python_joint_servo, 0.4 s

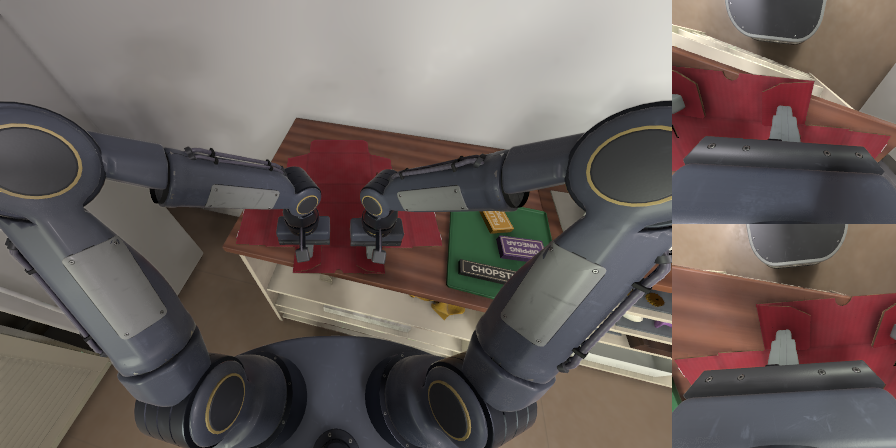R joints -16 28 10 118 -31 48 49, 364 -87 820, 0 0 -100, 0 100 0, 0. L joints -9 30 23 116 -37 52 57, 364 69 826, 0 0 -100, -1 100 0, 0. Torso joints 403. Base. Head 0 55. Camera 43 0 1406, 57 0 -82, 0 -100 0
right.servo_j([-0.285, 0.481, 0.172, 2.056, -0.539, 0.844, 0.852])
right.gripper.move(0.000)
left.servo_j([-0.154, 0.520, 0.396, 2.030, -0.640, 0.916, 0.995])
left.gripper.move(0.000)
torso.move(0.403)
base.move(0.000, 0.000, 0.000)
head.move(0.002, 0.960)

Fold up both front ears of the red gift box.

right.servo_j([-0.287, 0.457, 0.181, 2.047, -0.522, 0.879, 0.839])
left.servo_j([-0.155, 0.498, 0.405, 2.022, -0.618, 0.939, 0.979])
